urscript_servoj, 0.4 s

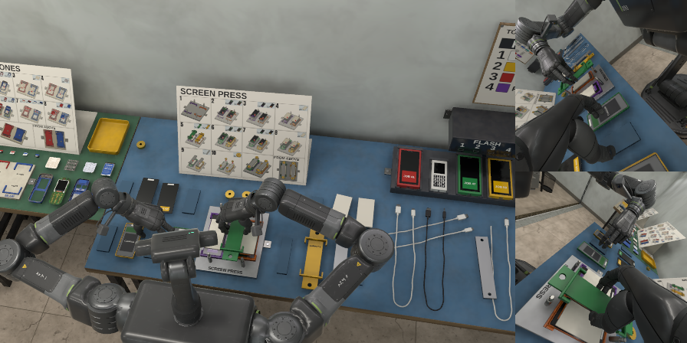R joints 94 38 -75 114 102 -66 -15, 395 -17 83, -1 2 -100, 0 100 2, 40, tips 15 18 124, 23 73 125, 7 73 125, -10 41 56, -22 41 51. L joints 79 76 -61 125 117 -72 -43, 346 221 62, 0 -2 -100, 0 100 -2, 61, tips 15 -9 125, 23 -84 125, 6 -85 126, -10 -40 66, -21 -39 59. Torso joints 199. Base. Camera -438 -334 1635, 55 15 -82, 19 -98 -6
servoj([1.6492, 0.6581, -1.3161, 1.9930, 1.7803, -1.1448, -0.2568]) # right
rq_move(149) # right
set_thumb([0.015, 0.018, 0.124]) # right
set_index([0.023, 0.073, 0.125]) # right
set_middle([0.007, 0.073, 0.125]) # right
set_ring([-0.010, 0.041, 0.056]) # right
set_little([-0.022, 0.041, 0.051]) # right
servoj([1.3732, 1.3222, -1.0697, 2.1791, 2.0440, -1.2577, -0.7572]) # left
rq_move(94) # left
set_thumb([0.015, -0.009, 0.125]) # left
set_index([0.023, -0.084, 0.125]) # left
set_middle([0.006, -0.085, 0.126]) # left
set_ring([-0.010, -0.040, 0.066]) # left
set_little([-0.021, -0.039, 0.059]) # left
set_torso([0.199])
set_base([0.000, 0.000, 0.0000])

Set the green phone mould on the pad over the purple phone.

servoj([1.6630, 0.4571, -1.3587, 1.8801, 1.6921, -1.1040, -0.1676]) # right
rq_move(188) # right
set_thumb([0.016, 0.027, 0.123]) # right
set_index([0.023, 0.068, 0.125]) # right
set_middle([0.006, 0.069, 0.124]) # right
set_ring([-0.010, 0.043, 0.056]) # right
set_little([-0.021, 0.041, 0.051]) # right
servoj([1.3737, 1.3226, -1.0693, 2.1814, 2.0439, -1.2565, -0.7554]) # left
set_middle([0.006, -0.086, 0.126]) # left
